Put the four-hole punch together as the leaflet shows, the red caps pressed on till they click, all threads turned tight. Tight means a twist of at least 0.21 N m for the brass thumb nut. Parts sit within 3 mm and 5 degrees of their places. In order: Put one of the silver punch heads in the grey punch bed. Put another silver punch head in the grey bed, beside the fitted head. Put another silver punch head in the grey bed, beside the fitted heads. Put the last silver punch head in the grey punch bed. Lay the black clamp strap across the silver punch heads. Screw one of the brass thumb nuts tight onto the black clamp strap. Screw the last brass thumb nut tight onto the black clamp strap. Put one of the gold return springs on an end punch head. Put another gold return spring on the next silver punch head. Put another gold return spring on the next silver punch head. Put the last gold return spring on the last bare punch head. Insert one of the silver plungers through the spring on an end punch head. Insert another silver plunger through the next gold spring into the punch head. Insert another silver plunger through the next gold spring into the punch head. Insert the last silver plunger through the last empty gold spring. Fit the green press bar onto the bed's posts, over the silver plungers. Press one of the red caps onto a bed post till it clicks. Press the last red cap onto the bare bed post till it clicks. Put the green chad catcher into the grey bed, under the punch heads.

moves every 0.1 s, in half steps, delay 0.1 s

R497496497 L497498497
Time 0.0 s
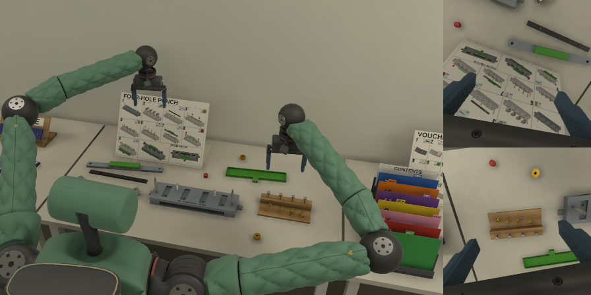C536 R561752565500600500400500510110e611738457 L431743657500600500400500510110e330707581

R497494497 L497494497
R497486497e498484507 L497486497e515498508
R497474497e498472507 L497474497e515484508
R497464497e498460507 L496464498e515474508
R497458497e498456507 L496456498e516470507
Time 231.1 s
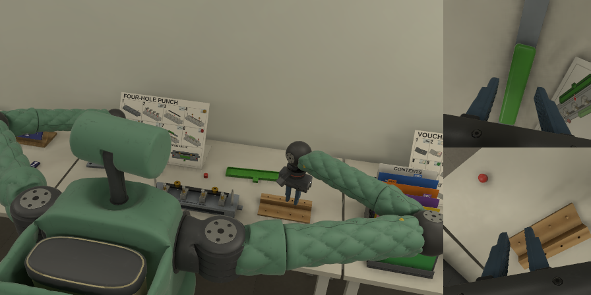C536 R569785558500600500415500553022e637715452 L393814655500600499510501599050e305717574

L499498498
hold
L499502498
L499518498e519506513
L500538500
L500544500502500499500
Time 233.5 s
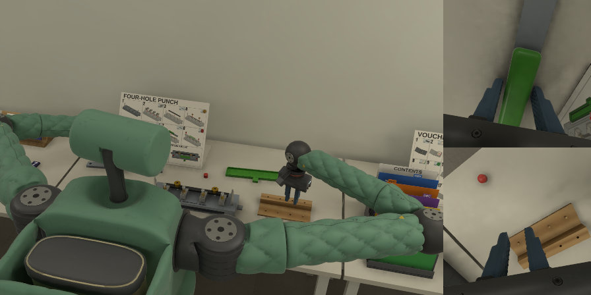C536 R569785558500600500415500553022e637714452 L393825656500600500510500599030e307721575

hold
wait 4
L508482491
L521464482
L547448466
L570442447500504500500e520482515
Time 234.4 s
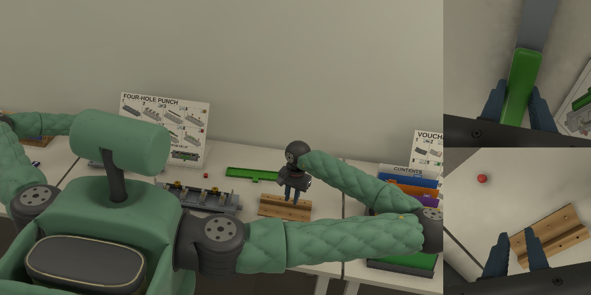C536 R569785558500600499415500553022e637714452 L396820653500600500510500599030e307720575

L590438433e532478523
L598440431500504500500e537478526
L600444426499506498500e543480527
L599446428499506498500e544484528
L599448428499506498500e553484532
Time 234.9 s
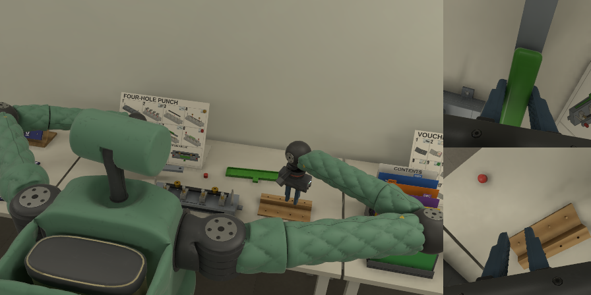C536 R569785558500600500415500553022e637713452 L421806635500600500514500599030e312713579

L602446425499506498500e560486534
L599444428499504498500e565480534
L597448426499504498500e571480535
L599448428500506500500e574482535
L600452426499506498500e585486536
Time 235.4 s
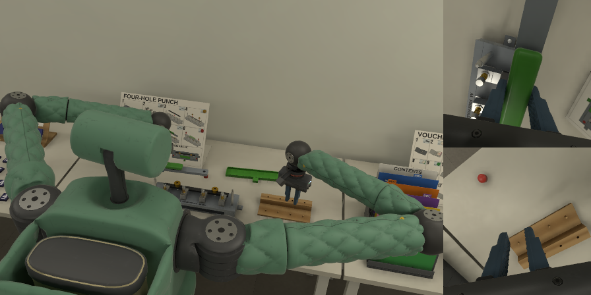C536 R569785558500600500415500553022e637714452 L448793615500600499518501598030e326706586

L597464429499504498500e582490533
L591476431499504498500e585494530
L575496443
L553514461
L526528478
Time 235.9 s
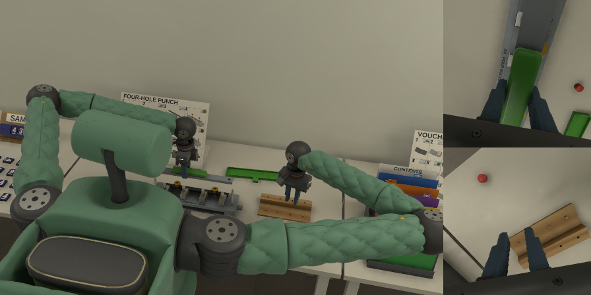C536 R569785558500600500415500553022e637714453 L472788598500600499522501598030e347703594

L508530491
L499518496
L499502498
hold
hold
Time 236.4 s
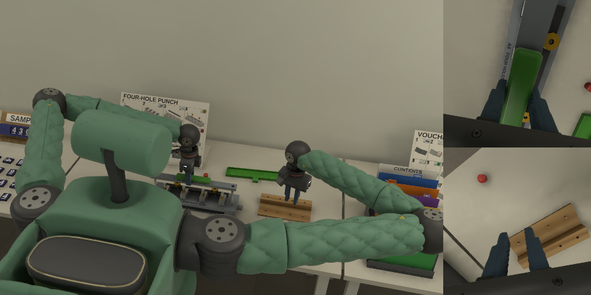C536 R569785558500600500415500553022e637714453 L474794596500600499522501598030e351707595

hold
L496496498502500499500
L496498498
L496500498
L497504497
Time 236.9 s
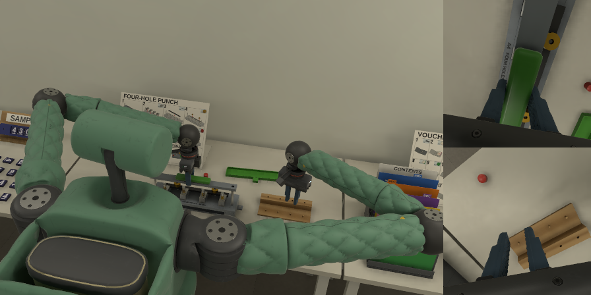C536 R569785558500600500415500553022e637714453 L474794596501600499522500598030e351707595

L499506498
L499506498
L499504498
L497504497
L496506498
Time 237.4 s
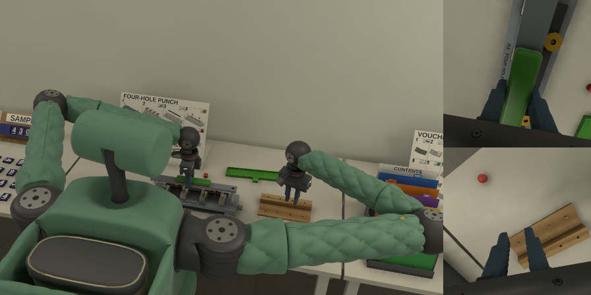C536 R569785558500600500415500553022e637714453 L474797596501600499522500598030e351709595

L496506498
L499506498
L499504498e514504504
Re499500511 L499504498
L499504498
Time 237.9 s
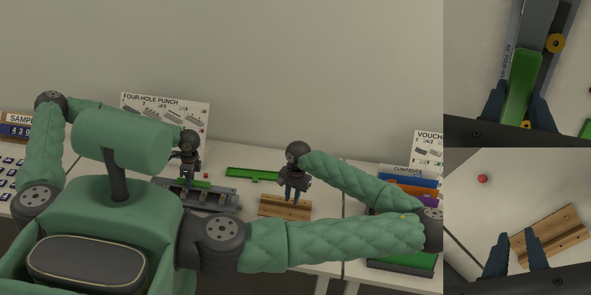C536 R569784558500600500415500553022e637713453 L474799596500600499522501598030e352710595

L497508497e510510502
L499498498
L497500497
hold
hold
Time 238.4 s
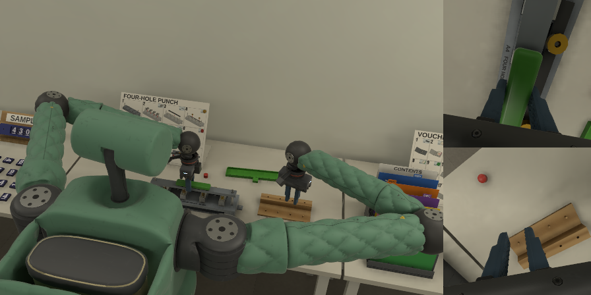C536 R569785558500600500415500553022e637714453 L474802596500600499522500598030e352710596

hold
L497498500500500500510
L497498500500500500508
hold
hold
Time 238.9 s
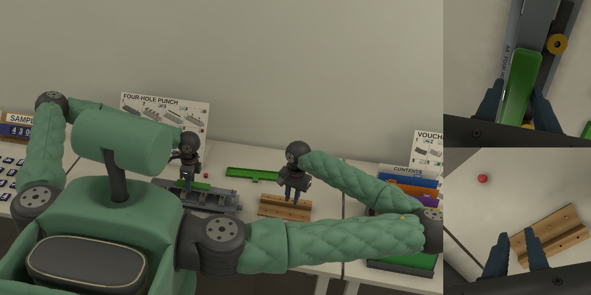C536 R569785558500600500415500553022e637714453 L474802596500600499522501598038e352710596

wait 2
L499474498
L500450500
L503438503502498499500
L506448510500492500500
L513474531500484500500
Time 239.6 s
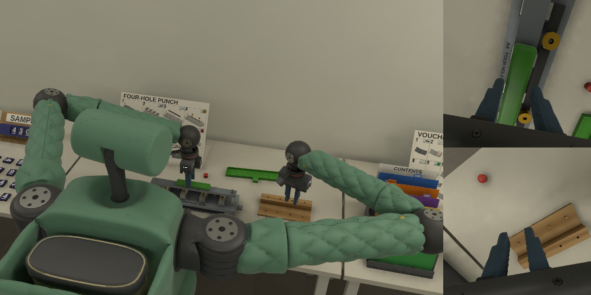C536 R569785558500600500415500553022e637714453 L474794596501600500521500598038e351707595

L519500554500476500500e533508509
L524512582500460500500e546512511
L528512605500446500500e552514512
L528514615500440500500e557522512
L528518615500438500500e563532513
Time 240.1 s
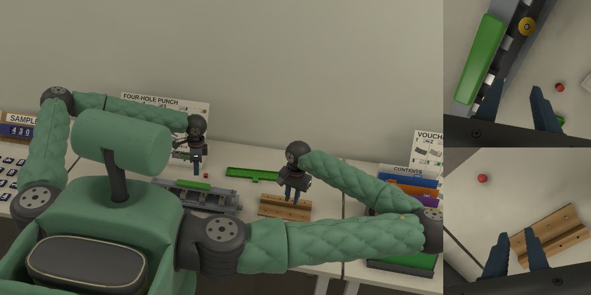C536 R569785558500600500415500553022e637714453 L481793614500600499491501600038e359707597

L525528602503446500500e561538511
L518546581503456500500e560542510
L512566561502470499500e552548506
L508576538502484499500e545554504
L504566520
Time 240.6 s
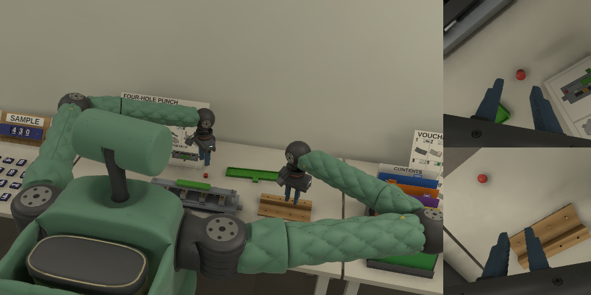C536 R569785558500600500415500553022e637714453 L487804639500600499449501586038e371715599

L500548506
L497522500
hold
hold
hold
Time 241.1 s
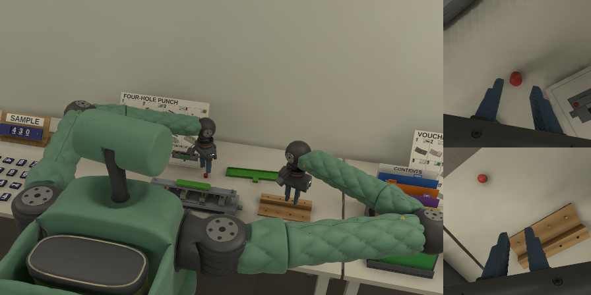C536 R569785558500600500415500553022e637714452 L488815642500600500447500585038e374721599

L500518497
L500536497
L499542496
L497534497e520524499
L497520497
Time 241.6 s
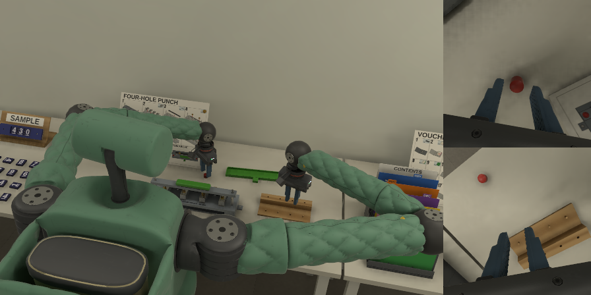C536 R569785558500600500415500553022e637714453 L489821641500600500447501585038e375725599

hold
hold
hold
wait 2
L499496498500500500462
hold
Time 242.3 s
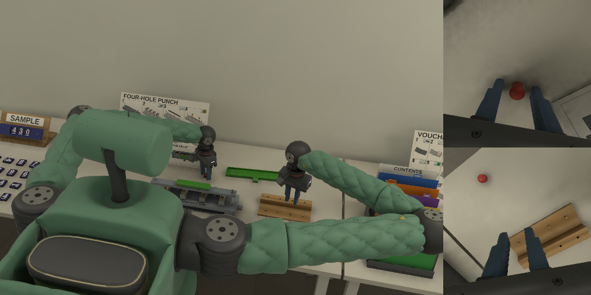C536 R569785558500600500415500553022e637714453 L489824641500600500447500585038e376726599

hold
hold
hold
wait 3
L489482493500498500500
L480464485500496500500
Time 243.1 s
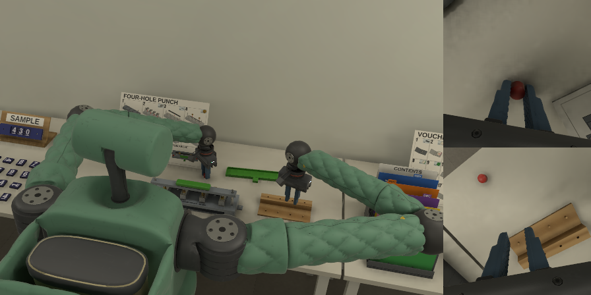C536 R569785558500600500415500553022e637714453 L489824641500600500447500585019e376726599

L463450471500486500500
L444442455500476500500
L428438445500468500500e430464491
L419436437500460500500e418460486
L415436436499456498500e412466480
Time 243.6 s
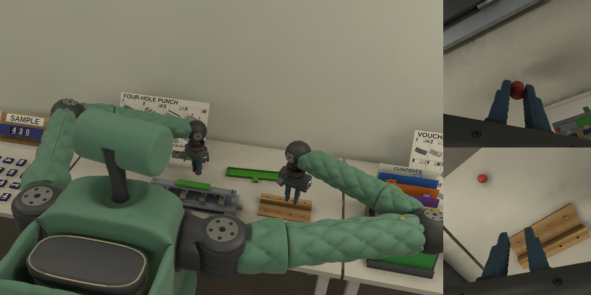C536 R569785558500600500415500553022e637714453 L477812633500600501434500575019e361718597

L415440436497454500500e418472477
L415440436497454500500e420468473
L415444433498456501500
L415452433498460501500
L420456439497466500500
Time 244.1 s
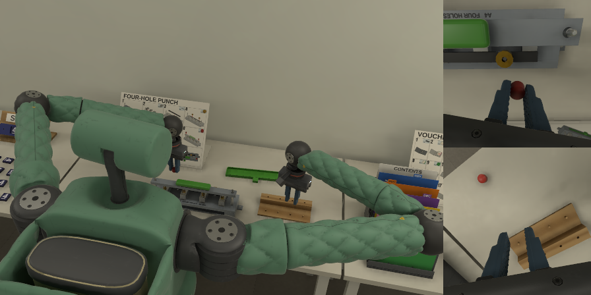C536 R569785558500600500415500553022e637714452 L454796616501600501409500541019e334707590

L431474448497474500500
L447490458498484501500
L469510476498492501500
L487520490e501508502
L495516497500500500500
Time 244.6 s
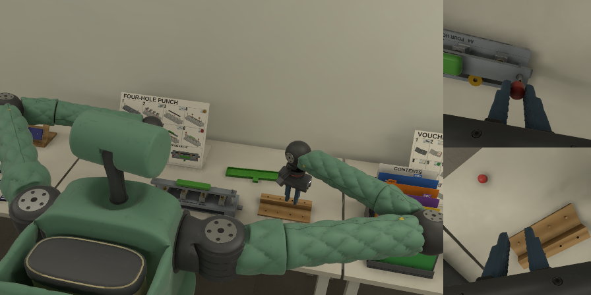C536 R569785558500600500415500553022e637714452 L439791605500600500402500522019e318705582

hold
hold
hold
hold
hold
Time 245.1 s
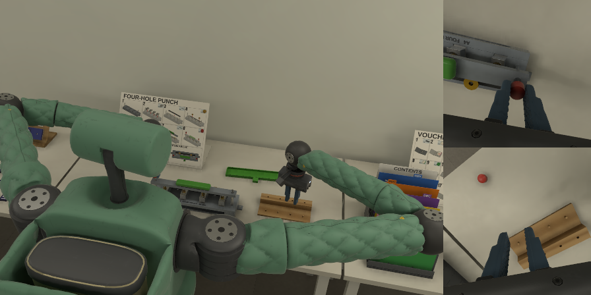C536 R569785558500600500415500553022e637714453 L438794604500600500402500522019e318706582

hold
L497500497
L497502497
L496504498
L496506498
L497506497
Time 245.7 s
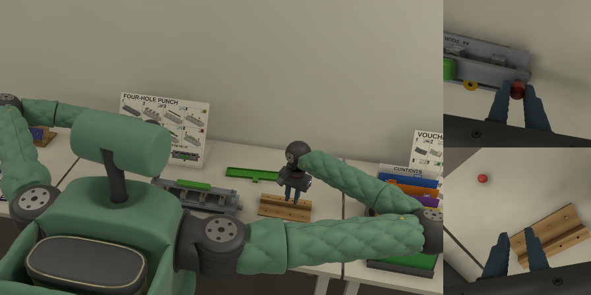C536 R569785558500600500415500553022e637714453 L438795604500600500402500522019e318706582

L499506498
L499506498
L499504498
hold
hold
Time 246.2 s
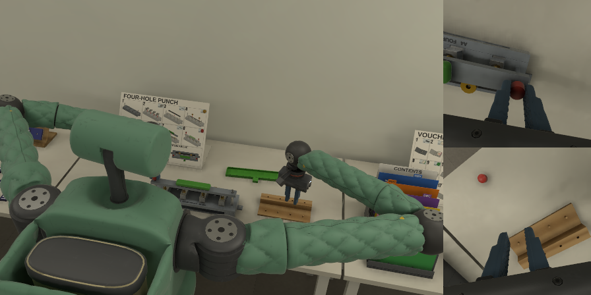C536 R569785558500600500415500553022e637714453 L438797604500600500402500522019e318707582

hold
L497504497
L496508498
L497510500
L499510498
L499512498
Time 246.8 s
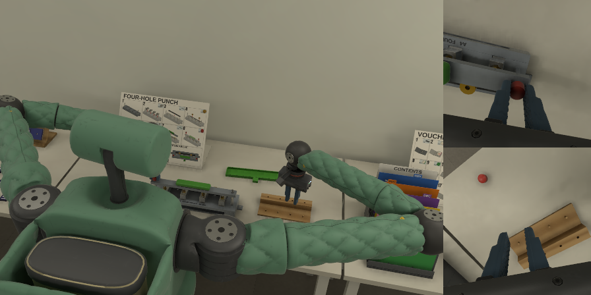C536 R569785558500600500415500553022e637714453 L438797604500600500402500522019e318708582

L499514498
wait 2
L497508500
L497502500
L499498498
L499494498
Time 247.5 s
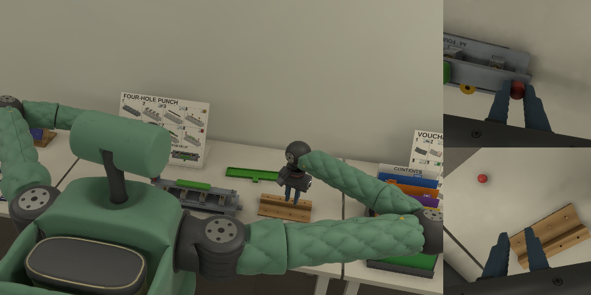C536 R569785558500600500415500553022e637714453 L438797604500600500402500522019e318708582

L499492498
hold
hold
L497496497
hold
hold
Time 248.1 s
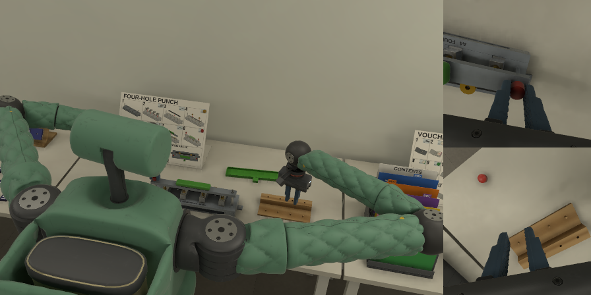C536 R569785558500600500415500553022e637714452 L438797604500600500402500522019e318708582

hold
L499498498
hold
hold
hold
L497498497500500500510
L497498497500500500509
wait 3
L497498500
hold
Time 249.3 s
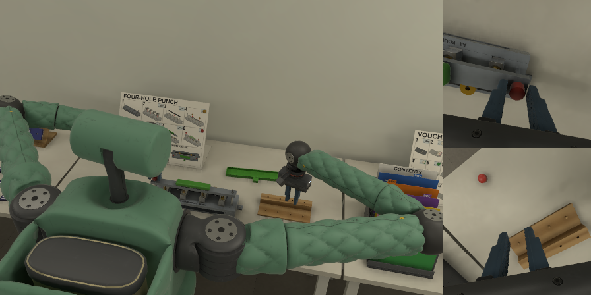C536 R569785558500600500415500553022e637714452 L438797604500600500402500522028e318708582

hold
R499496496 L499492498
R500494487 L496474498
R499498474500498500516 L490452498
R500522453500490500500 L479436497
R502550433500480500500 L462434495e469472479
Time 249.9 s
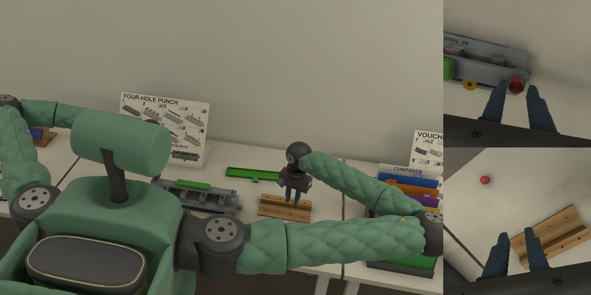C536 R569785556500600500415500553022e637714450 L437792604500600500402500522028e317706581

R504574421502470499500 L439440496500496500500e450474466
R503584417502466499500 L420452494500490500500e439486455
R502584425500468500500 L401470494500484500500e423500442
R501580436498472501500 L386482494500480500500e417508432
R501564457500482500500 L378494495498476501500e417512426
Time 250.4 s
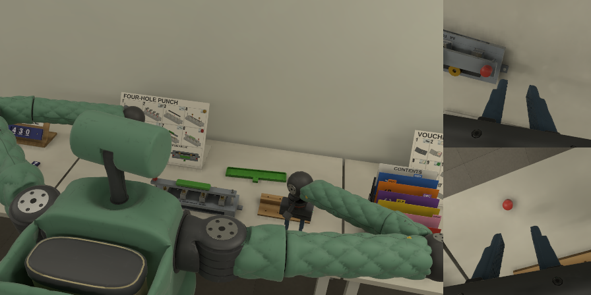C536 R570804537500600500405500530038e637718434 L420779603500600501401500515028e300701569

R499544480 L380502494498476501500e423516424
R499522493500498500500 L381506492500478500500e426518418
L381508492500478500500
L397510492500482500500
L414514494498486501500
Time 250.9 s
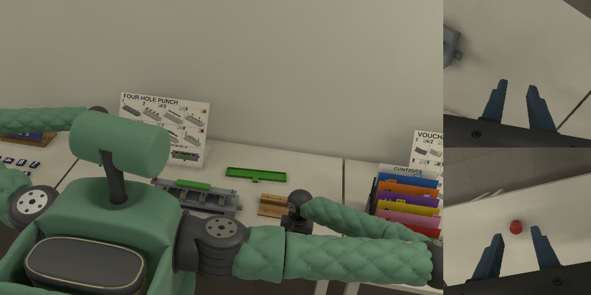C536 R570815531500600500402500522038e637720431 L388780603501600500400501494028e276705546

L442520496
L473522499501498502500
L492514499
hold
hold
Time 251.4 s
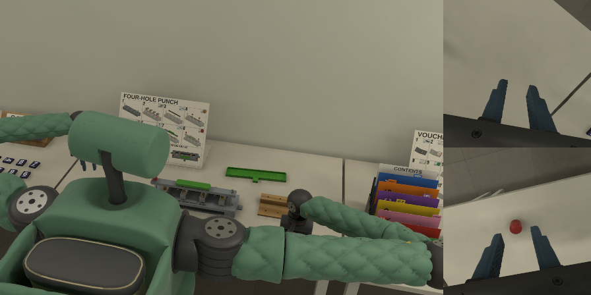C536 R570815531500600500402500522038e637720431 L375785602500600500401500487028e269709536

hold
hold
R500498497
hold
hold
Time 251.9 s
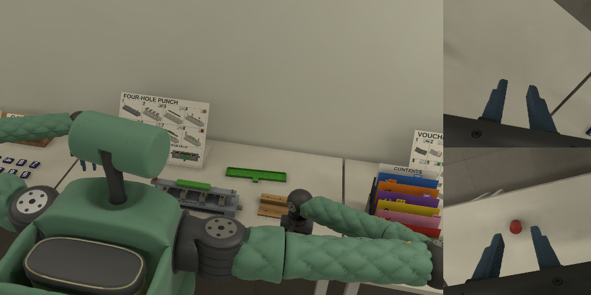C536 R570815531500600500402500522038e637720431 L375785602500600501401500487028e269709536

hold
R502518499
R502536499
R502542499
R502534499
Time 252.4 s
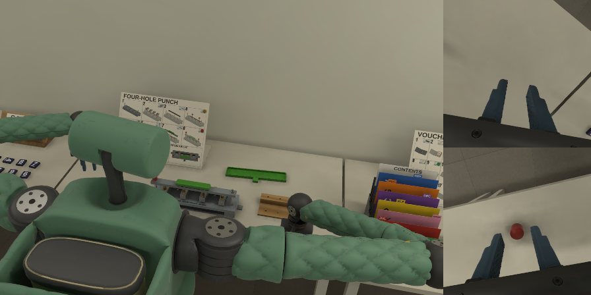C536 R571820531500600500402500522038e637721432 L375785602500600500401500487028e269709536

R499520498
hold
hold
hold
R500498497500500500462
hold
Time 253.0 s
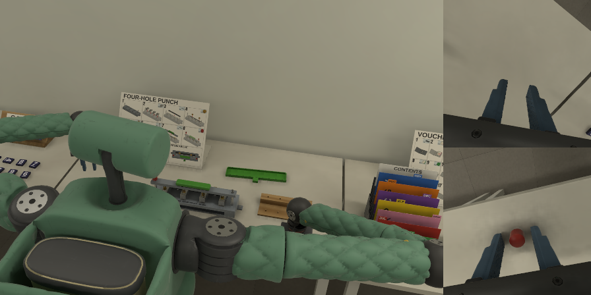C536 R571824531500600500402500522038e637722434 L375785602500600501401500487028e269709536

hold
hold
hold
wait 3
R492482506
R483466514
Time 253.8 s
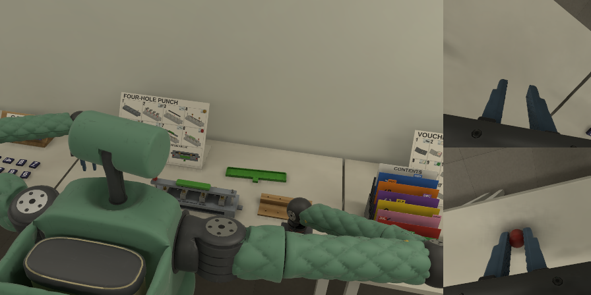C536 R571824531500600500402500522019e637722434 L375785602500600500401500487028e269709536

R464454532e498494557
R447450549
R433446564
R424446571 L499500498
R421446574
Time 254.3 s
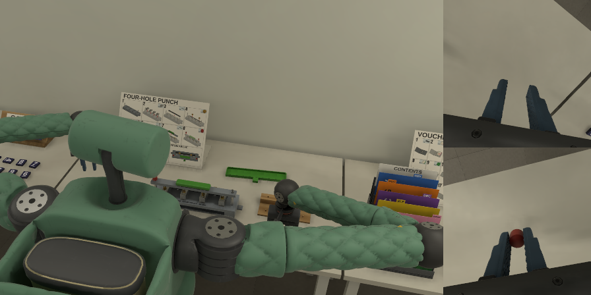C536 R558812543500600500402500522019e637721448 L375785602500600500401500487028e269709536

R420446575e476492624
R421448574e469484625
R421448574
R418450577503500500500
R420454575
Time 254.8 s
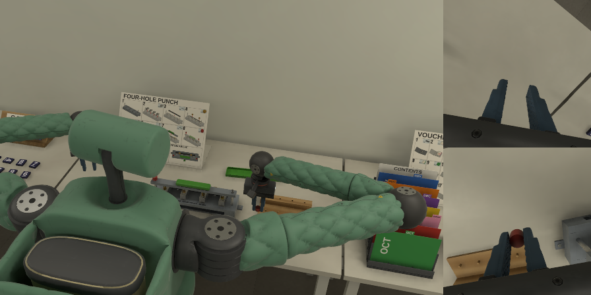C536 R537798565500600500402500522019e631718479 L375785602500600500401500487028e269709536

R424458574
R428464570e447488605 Le507500512
R437478558e450488589
R451494544e458502569 Le507494512
R475512523e474512540
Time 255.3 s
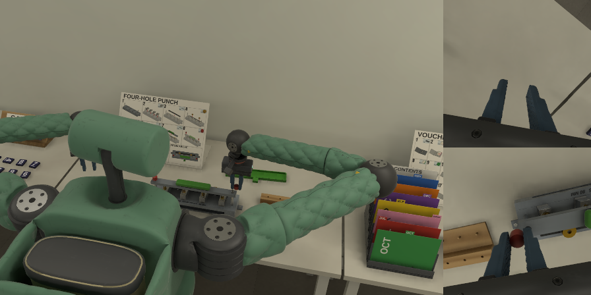C536 R518790584500600500402500522019e619715506 L375785602500600500401500488028e269709536

R492518509e485514523 Le507502512
R499516498
R500502497
hold
hold
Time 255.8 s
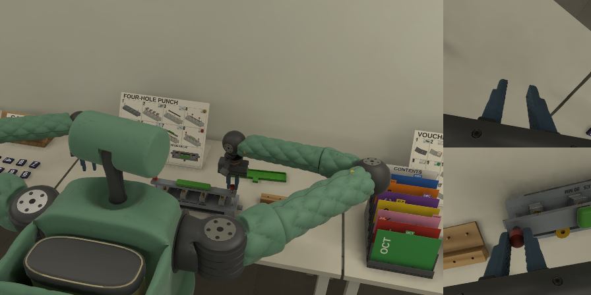C536 R516793586500600501402500522019e616717511 L375785602500600501401500487028e269709535

hold
hold
R503498497
R504498499
R503498497
hold
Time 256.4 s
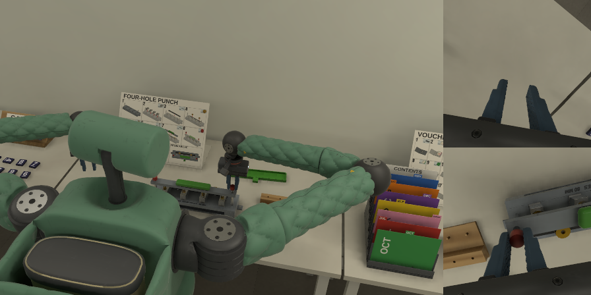C536 R516794586500600501402500522019e616717511 L375785602500600500401500487028e269709535

hold
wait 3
R500502497503500500500
R500504497
R502506499
R502506499
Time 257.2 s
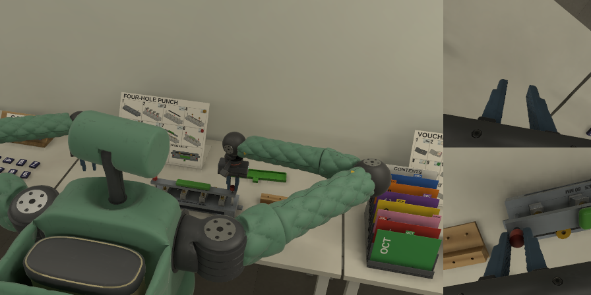C536 R516794586500600502402500522019e616718511 L375785602500600500401500487028e269709535

R500506497
R500506497
R502504499
hold
R502498496
